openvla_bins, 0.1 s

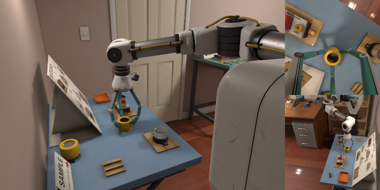R -75 109 789, 1 93 37, 36 34 -87, 59, tips 0 -36 199, 31 18 200, -32 18 200. Base. Camera 427, -1 -93 -37

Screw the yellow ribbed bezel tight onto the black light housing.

128 128 128 128 128 128 60 128 130 128 127 127 128 129 127 128 128 128 128
